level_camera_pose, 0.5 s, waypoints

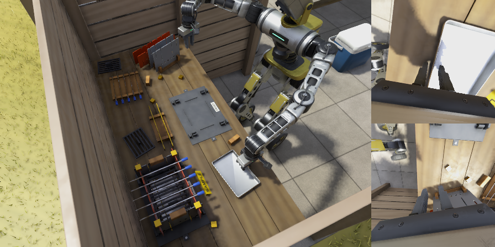R -16 888 1125, 0 100 0, -76 0 -64, 26. L 241 1077 472, 0 100 0, -85 0 -53, 26. Base. Camera 1096, -3 83 56, 100 4 0
R496722531500600500424500436026 L560769368500600500415500447026 B500500500

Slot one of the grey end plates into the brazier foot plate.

R495722532500600500421500438025 L560767368500600500415500447000
